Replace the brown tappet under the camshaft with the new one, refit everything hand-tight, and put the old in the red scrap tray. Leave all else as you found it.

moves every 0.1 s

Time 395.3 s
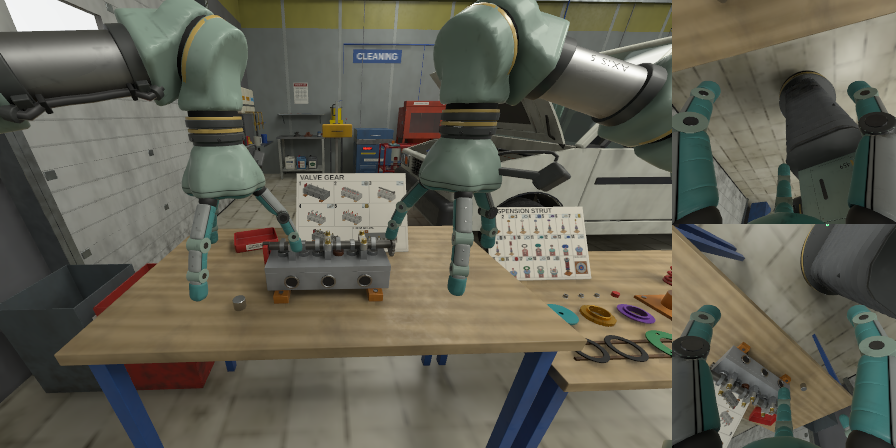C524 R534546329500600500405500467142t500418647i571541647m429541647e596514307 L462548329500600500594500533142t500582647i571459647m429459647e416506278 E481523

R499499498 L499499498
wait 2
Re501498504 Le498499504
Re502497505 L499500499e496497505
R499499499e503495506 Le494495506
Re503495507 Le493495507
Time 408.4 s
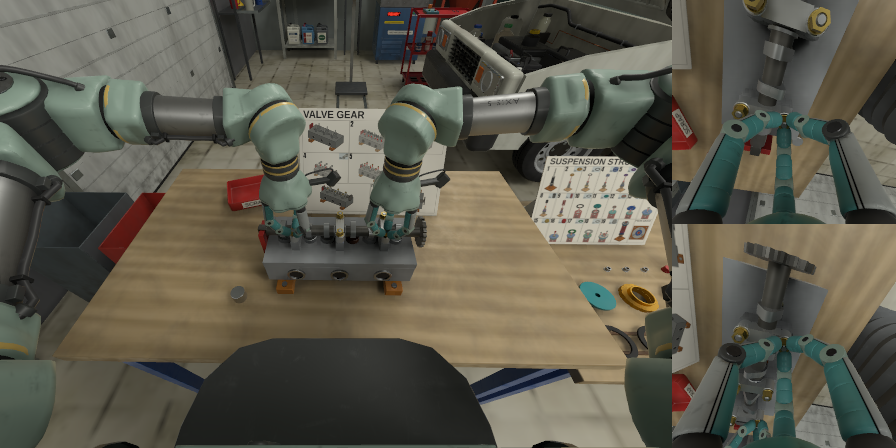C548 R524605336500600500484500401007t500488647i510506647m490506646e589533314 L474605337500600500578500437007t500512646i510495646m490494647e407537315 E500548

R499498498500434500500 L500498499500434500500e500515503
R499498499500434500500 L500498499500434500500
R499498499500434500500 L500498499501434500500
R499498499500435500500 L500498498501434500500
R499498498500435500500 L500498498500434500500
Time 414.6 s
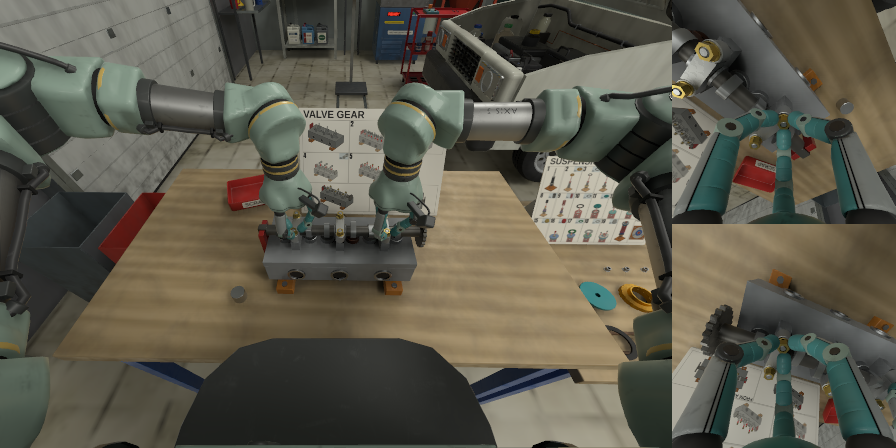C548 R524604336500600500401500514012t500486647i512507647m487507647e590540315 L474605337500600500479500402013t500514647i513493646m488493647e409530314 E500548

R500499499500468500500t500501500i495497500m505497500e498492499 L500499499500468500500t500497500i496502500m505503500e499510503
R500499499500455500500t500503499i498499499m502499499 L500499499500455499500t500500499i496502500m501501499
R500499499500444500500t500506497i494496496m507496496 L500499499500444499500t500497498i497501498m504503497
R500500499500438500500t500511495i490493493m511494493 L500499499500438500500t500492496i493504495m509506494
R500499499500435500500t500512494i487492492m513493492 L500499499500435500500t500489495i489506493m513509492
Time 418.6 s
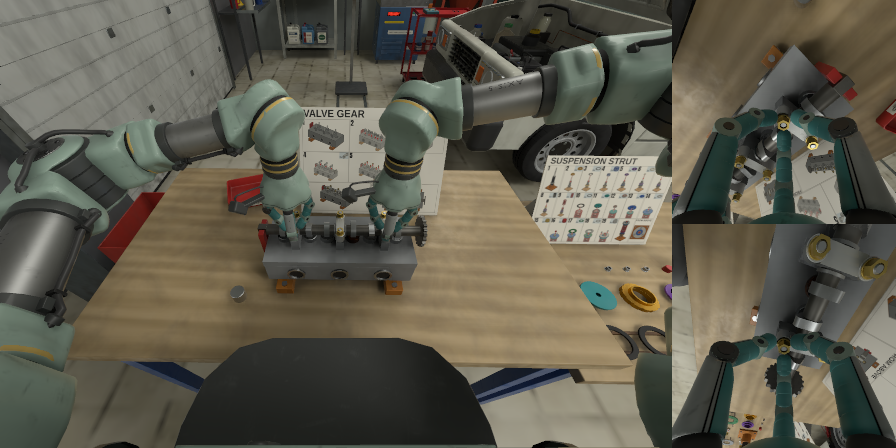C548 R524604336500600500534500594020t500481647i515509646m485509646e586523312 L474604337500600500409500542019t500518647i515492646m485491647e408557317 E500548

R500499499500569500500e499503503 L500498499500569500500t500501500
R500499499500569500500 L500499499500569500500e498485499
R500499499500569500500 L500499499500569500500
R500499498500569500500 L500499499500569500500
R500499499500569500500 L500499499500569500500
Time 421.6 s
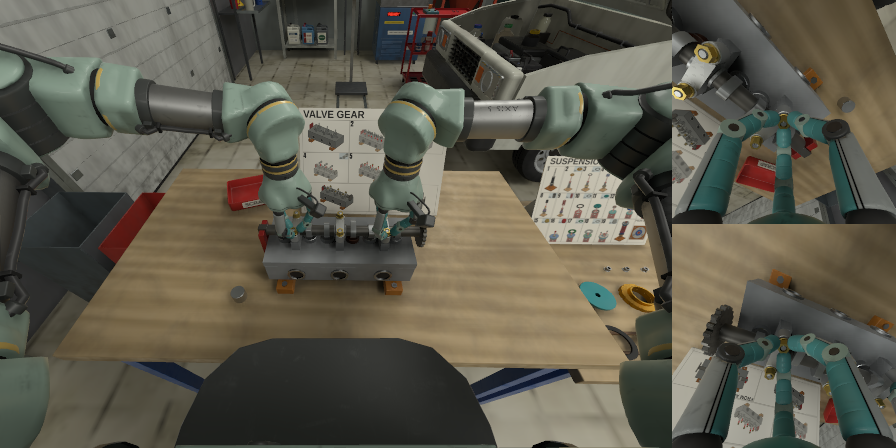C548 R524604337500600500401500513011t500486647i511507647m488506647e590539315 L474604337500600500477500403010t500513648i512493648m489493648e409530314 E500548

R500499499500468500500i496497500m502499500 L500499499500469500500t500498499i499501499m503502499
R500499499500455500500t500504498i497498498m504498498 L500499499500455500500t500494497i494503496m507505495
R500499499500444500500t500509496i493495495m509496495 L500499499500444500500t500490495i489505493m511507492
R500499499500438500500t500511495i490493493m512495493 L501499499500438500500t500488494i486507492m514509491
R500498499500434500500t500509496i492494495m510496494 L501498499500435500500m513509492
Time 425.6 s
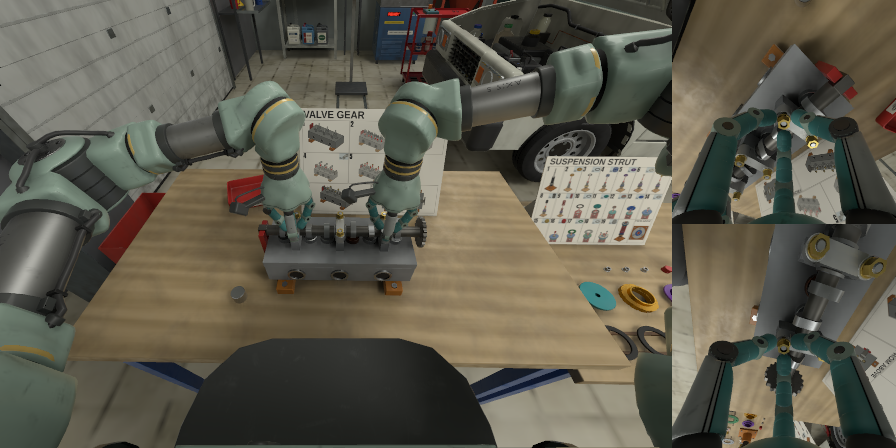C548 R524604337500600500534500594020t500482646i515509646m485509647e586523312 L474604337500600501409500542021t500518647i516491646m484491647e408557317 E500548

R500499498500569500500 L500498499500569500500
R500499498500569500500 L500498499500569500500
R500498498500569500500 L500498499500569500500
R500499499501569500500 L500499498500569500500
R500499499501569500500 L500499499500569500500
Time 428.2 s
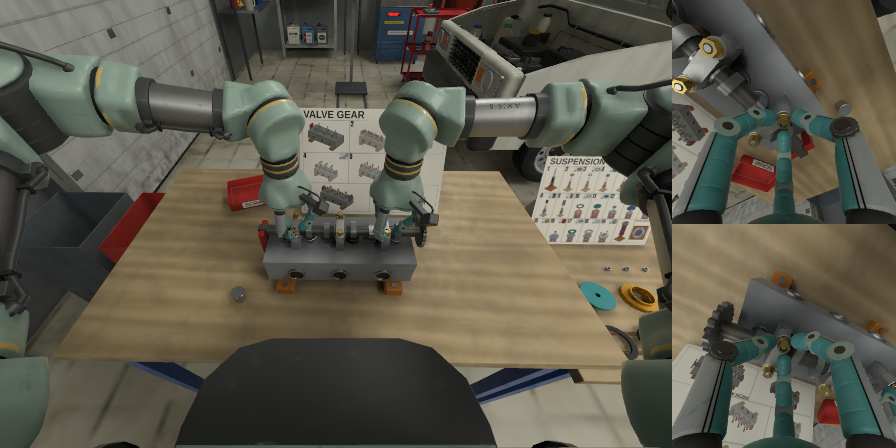C548 R524604337500600500400500510020t500482646i516509646m484509647e590538314 L474604337500600500482500402021t500519647i516491646m484491647e409530314 E500548

hold
R499499498501505500500t500504500i496498500m505497500 L500499499500503500500t500495500i497502501m505502500
R499499498501507500500 L500499499500504500500
R500499498500499500500t500504501i496498500m505497500 L500499499500496500500t500495500i496502500m505503500
R500499499500486500500t500504501i496497500m505497500 L500498499501484500500t500495500i495503500m505503500
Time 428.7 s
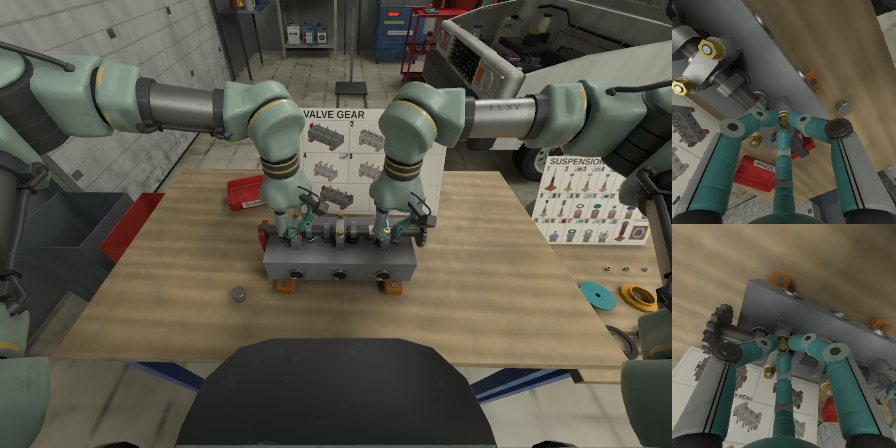C548 R524604336500600500401500512012t500486647i512507647m488507647e590538314 L474604337500600500483500402012t500514647i513493647m488493647e409530314 E500548

R500499499500469500500t500499500i496497500m501499499 L500498499501468500500t500497500i495503500m505503500
R500499499500455499500i495497500 L500499498500455500500t500500499i497501500m501501500
R500499499500444499500t500505497i496498497m507497496 L500499498500444500500t500495497i494502496m505504496
R500499499500438500500t500510496i493495495m512495494 L500499499500438500500t500491495i490505493m510507493
R500499499500435500500t500513495i489493492m515493492 L500499499500435500500t500489495i487507491m513509491
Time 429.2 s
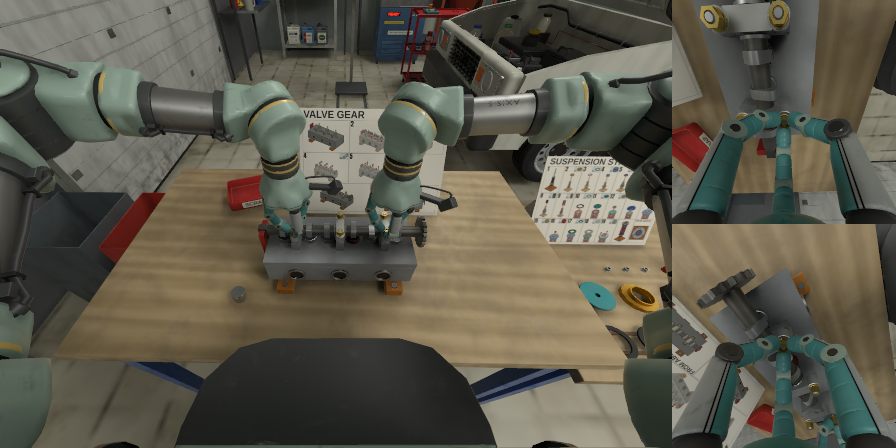C548 R524604336500600500418500442009t500487646i511506647m490506646e590535314 L474604337500600500553500415009t500513646i511494646m490494647e409532314 E500548

R500498499500433500500i488492492 L500498499500434499500e498515503
R500498499500433500500 L500498499500434499500i488506493
R500498499500433500500m513492493 L500498499500433499500
R500498499500433500500 L500498499500433500500
R500498498500433500500 L500498499500433500500
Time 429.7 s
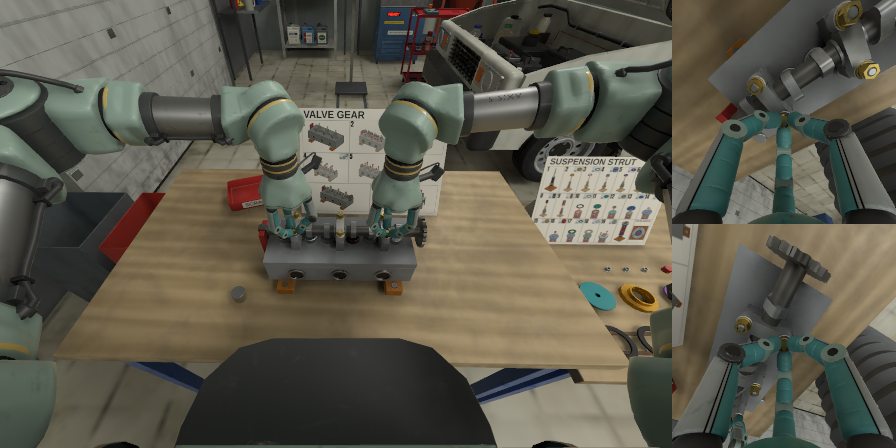C548 R524604336500600500505500400008t500488646i511506646m490506647e589531313 L474604337500600500600500499008t500513646i510494646m490494647e407538315 E500548

R500498499500433500500 L501498499500434500500
R500498499500433500500 L500498499500434500500
R500498499500433500500 L500498499500434500500
R500498499501433500500 L500498499500433500500
R500498499500433500500 L500498499500433500500
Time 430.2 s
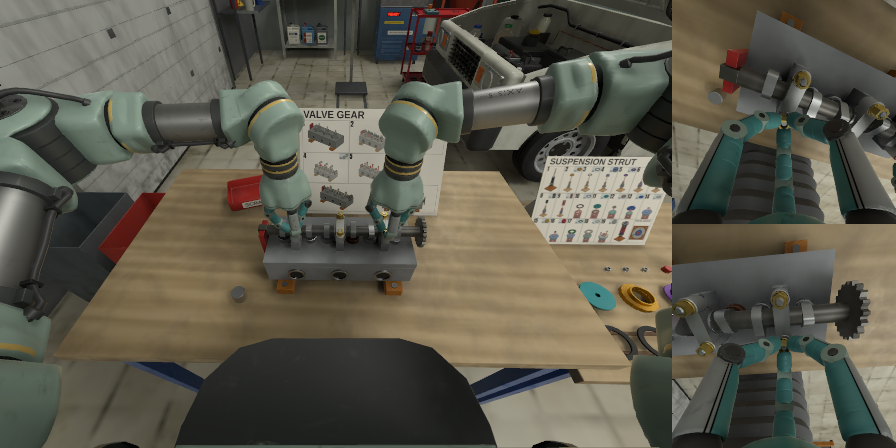C548 R524604336500600500582500442008t500488646i511506646m490506647e588528313 L474604337501600500563500578008t500512646i510494646m490494647e407543316 E500548

R499498499500433500500 L500498499500433500500
R499498499500433500500 L500498499500434500500
R500498499500433500500 L500498499500434500500e503519503
R500498499500433500500 L500498499500434500500
R499498499500433500500 L500498499500433500500
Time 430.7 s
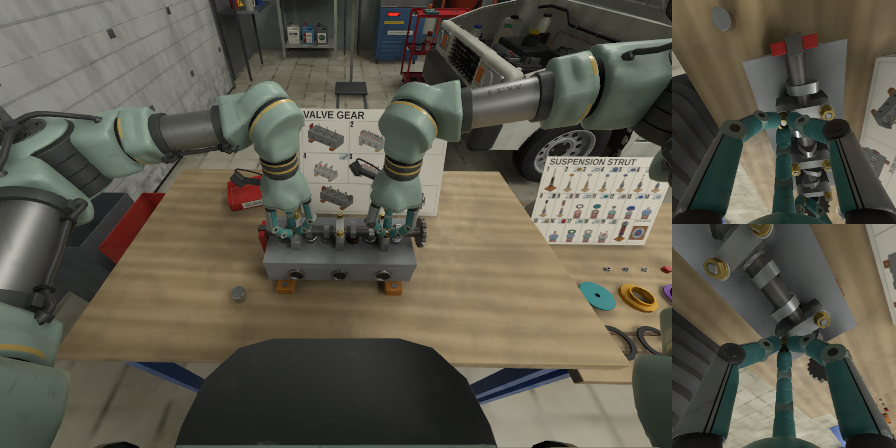C548 R524604336500600500588500547008t500488646i510506646m490506647e587525312 L474604337500600500460500592008t500512646i510494646m490493647e406550317 E500548

R499498499500433500500 L500498499500433500500
R499498499500433500500 L500498499500433500500
R499498499500433500500 L500498499500434500500
R499498499500433500500 L500498499500434500500
R499498498500432500500e496494499 L500498499500434500500
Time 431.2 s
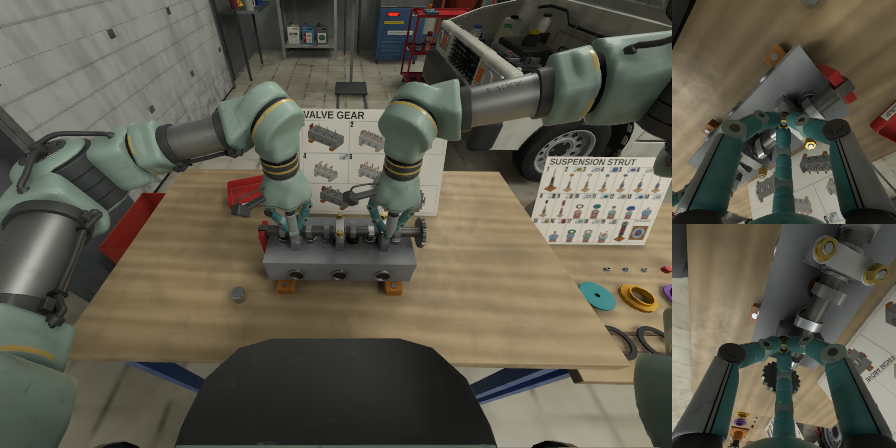C548 R524604337500600500508500600008t500488647i510506646m490506647e586523312 L474604337500600501401500515008t500512646i511494646m490494646e407557317 E500548

R499498498500436500500 L500498499500437500500
R499498498500455500500 L500498499500456499500
R499498498500477500500 L500498499500477499500
hold
hold
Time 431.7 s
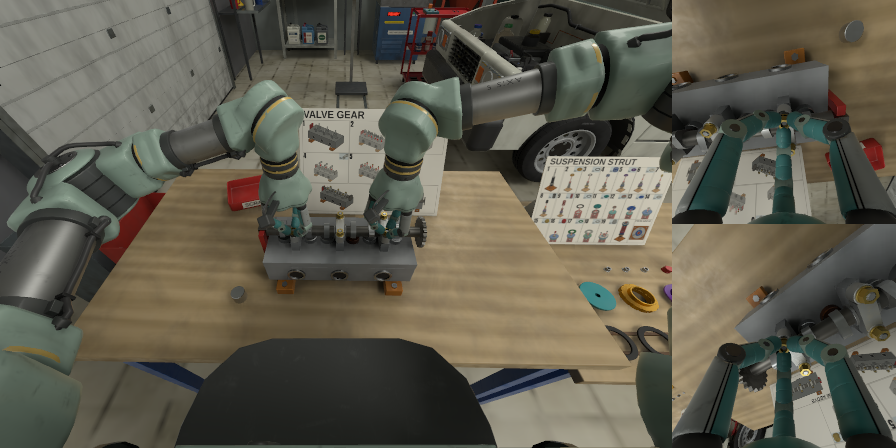C548 R524604336500600500459500591008t500488647i510506646m490506647e585521311 L474604337501600500406501466008t500512646i511494646m490494646e408562317 E500548

hold
R499498498500503500500t500507496i490494494m510494494 L500498499500503500500t500493497i491505495m509507495
R499498499500507500500t500502499i497498498m504498498 L500498499500507500500t500498499i497502499m503502499
R499498499500516500500t500499500i501500500m499500500 L500498498500516500500t500501500i501500500m499500500
R500499498500527500500t500498500i502501500m498501500 L499498498500526500500t500502500i502499500m498499500
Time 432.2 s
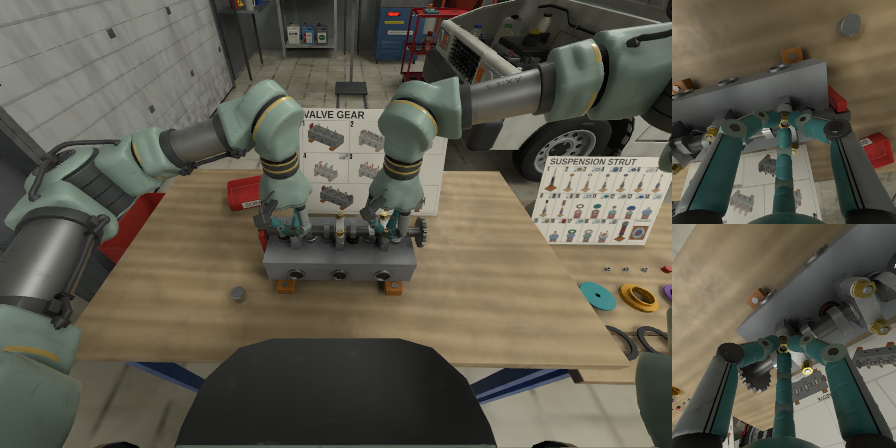C548 R524604337500600500469500595011t500486647i511506646m488507648e585521311 L474604337500600500403500478011t500514647i512494647m489494647e408561317 E500548

R500499498500543500500t500497500i503502500m497501500 L499499499500542500500t500503499i503498499m498498499
R500499498500556500500t500496500i504503500m497502500 L499499499500556500500t500504499i504498499m497497499
R500499499500565500500m496502499 L500499499501565500500t500503500i503498500
R500499499501568500500 L500499498501568500500
R500499499501569500500 L500499498501569500500m498499500
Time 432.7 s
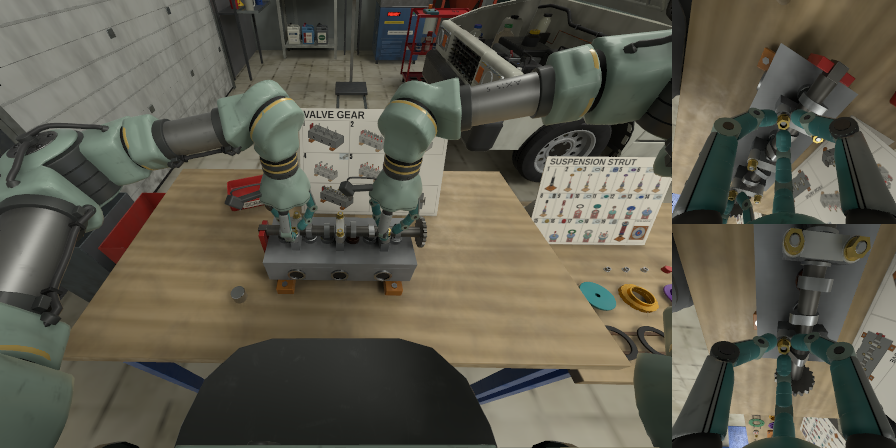C548 R524604336501600500552500585020t500482647i515509646m484509647e586523312 L474604337500600500420500560019t500518647i515491646m485491646e407554317 E500548

R500499498501569500500i501500500m499500500 L500498499500569501500
R500499498500569501500e501505501 L500498499500569501500
R500499498500569501500 L500498499500569500500
R501499499500569500500 L500499498500569500500
R500498499500570500500m501500500 L500499498500569500500
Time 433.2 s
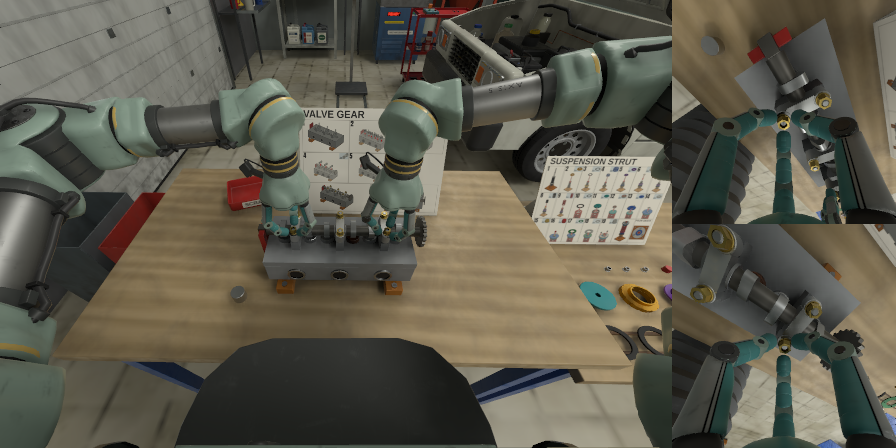C548 R524604336500600500600500498021t500482647i516509646m483509647e587525312 L474604337500600500511500599020t500518647i515491646m484491646e407546316 E500548

R500499499501570500500 L500499498500569500500e500490499
R500499499501569500500 L500498499500569500500
R500499499500569500500 L500498499500569500500
R500499499500569500500 L500498499501569500500
R500498499500570500500 L500499499501569500500
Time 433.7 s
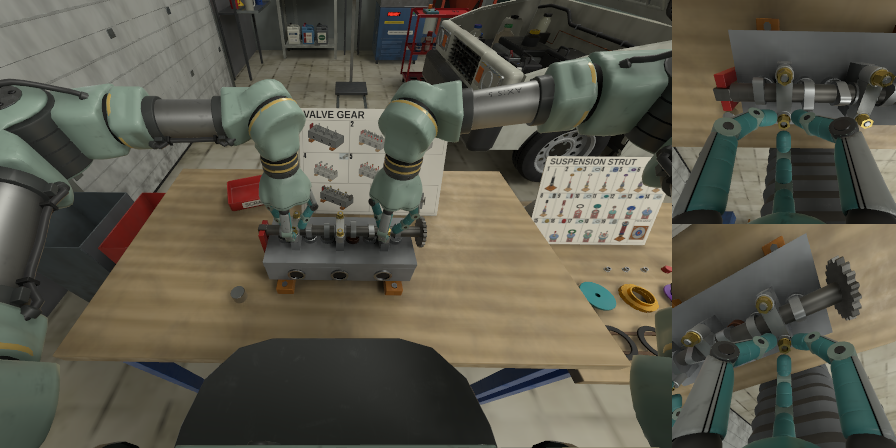C548 R524604337500600500549500413020t500482647i516509646m484509647e588528313 L474604337500600500591500541020t500518647i515491646m484490646e407540316 E500548

R500499498500569500500 L500499499500570500500
R500499498501569500500 L500499498500570500500
R500499498501569500500 L500499499500569500500
R500498499501569500500 L500499499500569500500
R500499499500569500500 L500498499500569500500
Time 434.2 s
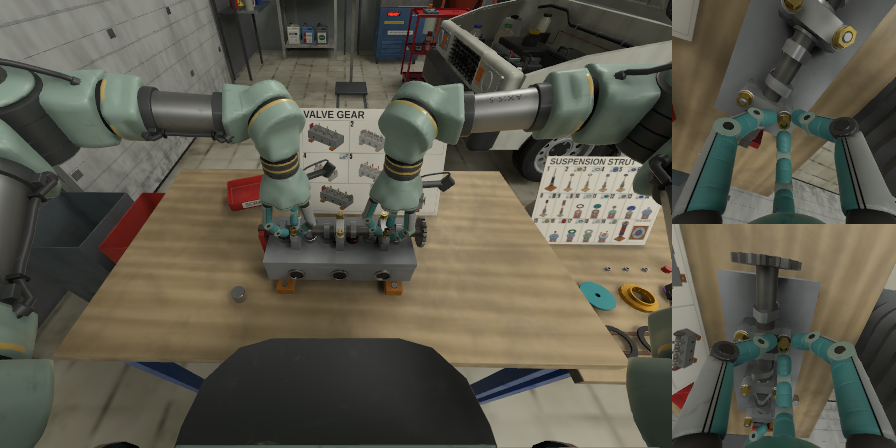C548 R524604336500600501450501414020t500482647i516509646m484509647e589532313 L474604337500600500581500442020t500518647i515491646m484490646e408535315 E500548

R500499499500569501500 L500498499500569500500
R500499499500570501500e501510502 L500499499500569500500
R500499499500570500500 L500499499501569500500
R500499499500566500500 L500499498500565500500
R499499499500546500500 L499498499500546500500
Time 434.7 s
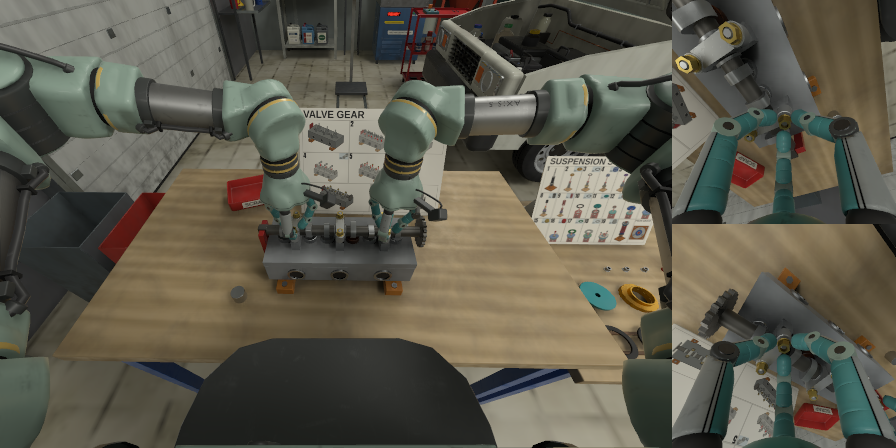C548 R524604336500600500400500498020t500482647i516509646m484509647e590536314 L474604337500600500494500400020t500518647i515491646m484490646e409530314 E500548

L499499499500524500500
R500498499500507500500
hold
hold
R500499498500507500500t500505500i497498500m504498500 L500499498500506500500t500496500i497502500m502502500
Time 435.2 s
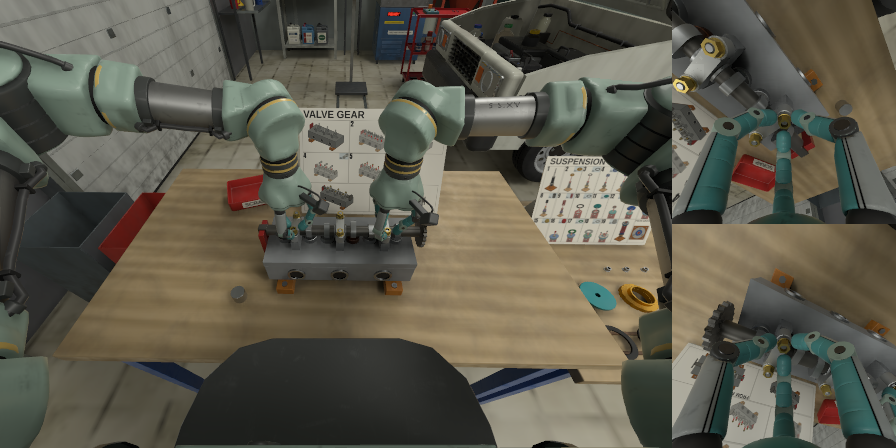C548 R524604336500600500400500510020t500482647i516509646m484509647e590537314 L474604337500600500482500402020t500518647i515491646m484491646e409530314 E500548

R500499498500512500500t500506500i496498500 L500499498500510500500t500495500i496502500m503502500
R500499498500504500500t500506500i496498500m504497500 L500499498500502500500t500495500
R500499499500489500500t500506500i496497500m504497500 L500498499500487500500t500495500i496502500m503502500
R499499499500470500500t500501499i496497500m505497500 L500498499500469500500t500499500i496502500m503502500
R499499499500455500500i496497500m500500499 L500498499500455500500i498501500m503502500
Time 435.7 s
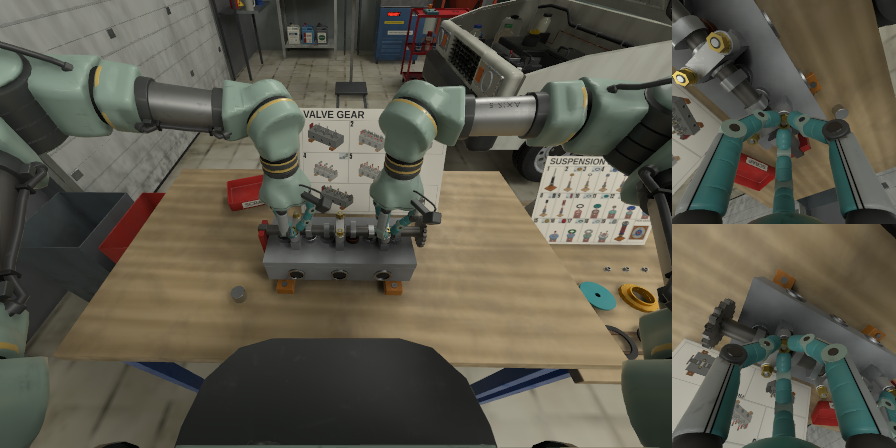C548 R524604336500600500400500498010t500487648i511507647m488506648e590537314 L474604337500600500496500400011t500514647i512494647m488493647e409530314 E500548

R499499499500443500500t500506497i496497497m506497497 L500499499500444500500t500497499i498501499m501500500
R500499499500436500500t500511496i492495495m510495494 L499499499500437500500t500493497i494503496m505503497
R500499499500433500500t500514494i489493492m514493492 L500499499500433500500t500489495i489505493m509506494
R499498499500431500500 L500499499500431500500t500488494i487507492m511508493
R499498498500431500500i489493493 L499499499500431500500i488506493
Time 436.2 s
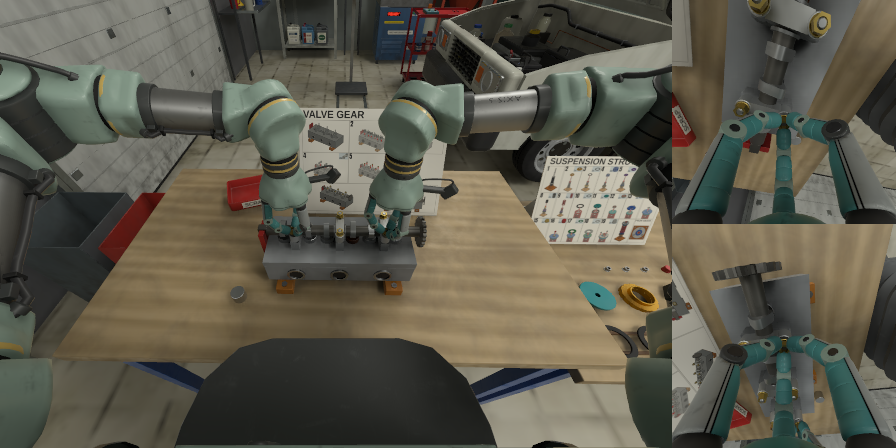C548 R524604336500600500445500416008t500489647i510506646m489506646e589533314 L474604337500600500580500440008t500512647i510494646m489493646e408533314 E500548

R499498498500430500500t500511494 L499498499500431500500t500490495e498515503
R499498498500430500500 L499498498500431500500
R499498498500430500500 L499498498500431500500
R499498498500431500500 L499498498501432500500
R499498498500431500500 L500498498500432500500
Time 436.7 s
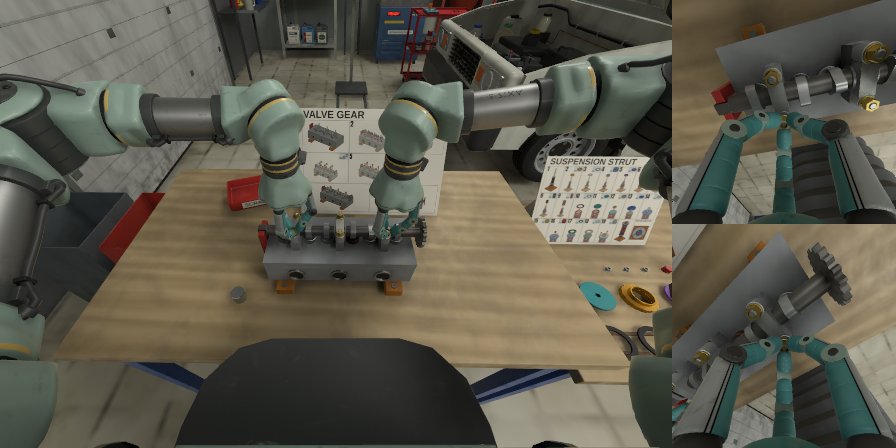C548 R524604336500600500545500411008t500489647i511506646m489506646e588529313 L474604337500600500593500537008t500512647i510494646m489494646e407539315 E500548

R500498498500431500500e495490499 L500498498500432500500
R500498498500430500500 L500498498500431500500
R500498498500430500500 L500498498500431500500
R500498498500430500500 L500498498500431500500
R500498498500431500500 L500498498500431500500
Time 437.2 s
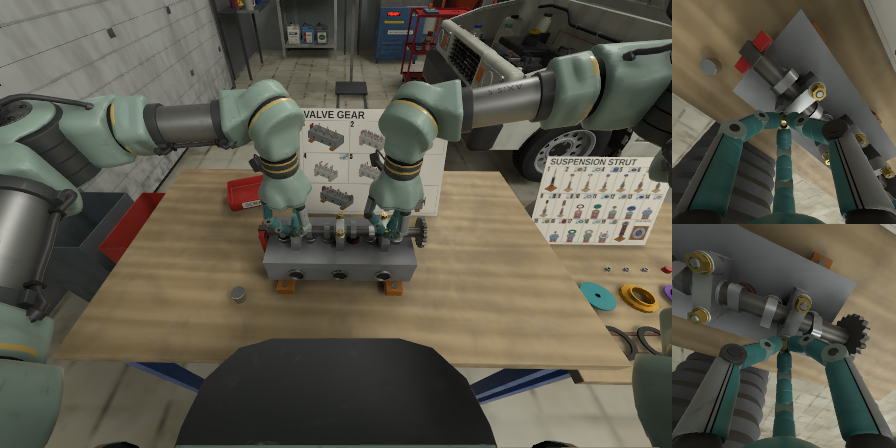C548 R524604336500600500600500494008t500489647i511506646m489507646e587526312 L474604337500600500516500599008t500512647i510494646m489494646e407545316 E500548

R500498498500431500500 L500498498500432500500
R500498498500431500500 L500498498500432500500
R500498498500430500500 L500498498500432500500e504521503
R500498499500430500500 L501498499500431500500
R500498499500430500500i488492493m512491493 L501498499500435500500i489507494
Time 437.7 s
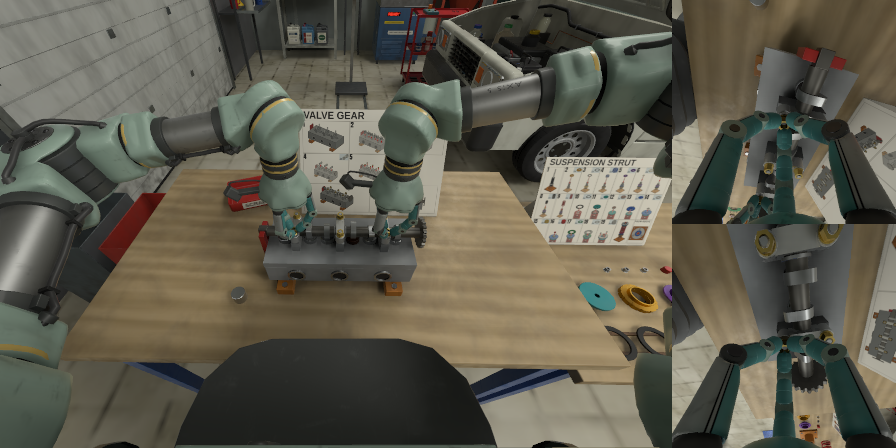C548 R524604336500600500556500583008t500489647i511506646m489507646e586524312 L474604337500600500423500564008t500512647i510494646m488494646e407553317 E500548

R500498499500431500500 L500497499500454500500
R500498499500435500500 L500496499500476500500
R500497499500454500500 L500492499
R500495499500476500500 L501490499t500493497i494506497m508504496
R500492499 L500486499
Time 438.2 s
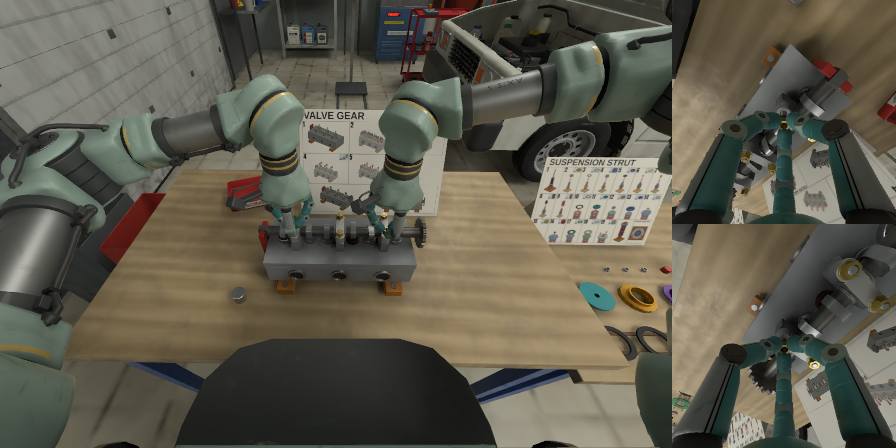C548 R524604336500600500488500599008t500489647i510506646m489506647e586522311 L474602337500600500408500538008t500512647i510494646m488494646e407555317 E500548

R500489499 L500484498
R500486498 L500487498
R500484498
R500488498
R500493499
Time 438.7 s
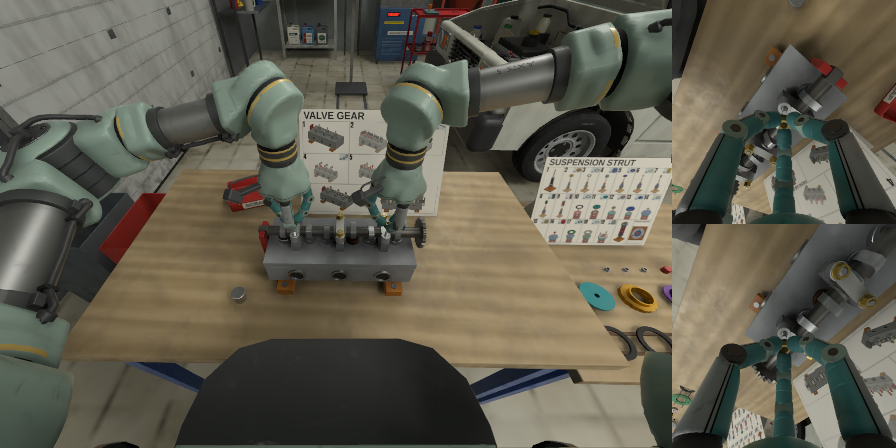C548 R524598336500600500487500599008t500489647i510506646m489506647e586519310 L474598337500600500408500538009t500512647i510494647m489494646e408552317 E500548

hold
hold
hold
R500499491500502500500 L499499492500501500500
R501500483500504500500 L498500483500502500500
R502509470500508500500 L497510470500503501500
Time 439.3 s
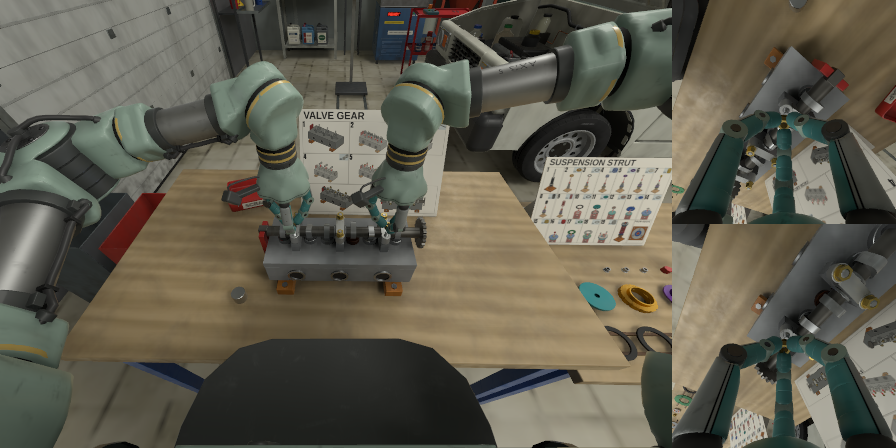C548 R524598334500600500489500599008t500489647i510506646m489506647e587519309 L474598335500600500408500539009t500512647i510494647m489494646e407552317 E500548

R502522461499511500500 L497522461500504501500
R503539454498514500500 L496539454500505502500
R503551452498515500500 L496551453500505502500
R502559453498515501500 L495560453500505502500
R502563456498515501500 L496562456500505501500
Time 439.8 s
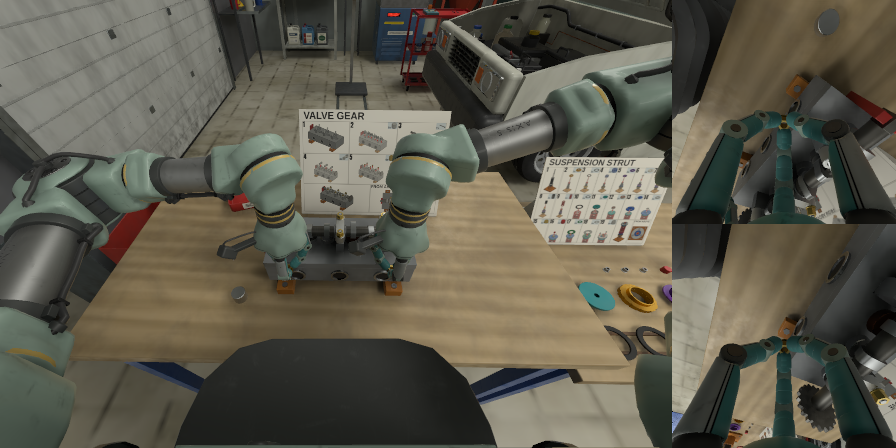C548 R525615316500600498508502600008t500489647i510506646m489506647e589529313 L472615317497600501411497545009t500512647i510494647m489494646e404565315 E500548

R502561461498514501500 L497560461500505501500
R502555467498513500500 L497555467500504501500
R501543476499510500500e494538508 L498544476500503501500
R500533485499507500500e493526506 L499533485
R500523492e496520503 L500523492500501500500
